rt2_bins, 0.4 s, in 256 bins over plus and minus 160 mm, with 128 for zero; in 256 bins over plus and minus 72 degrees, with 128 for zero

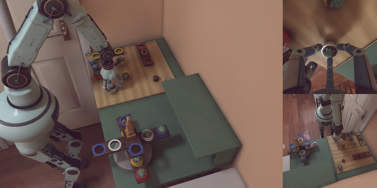R 375 101 51, 0 0 -100, 37 -93 0, 46, tips 0 -32 147, 27 16 147, -26 15 147. Base. Camera 473 -899 1130, 4 65 -76, 99 -11 -4

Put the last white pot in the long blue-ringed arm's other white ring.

0 128 128 125 128 128 128 208 128 149 119 104 114 114 153 113 113 128 128 128
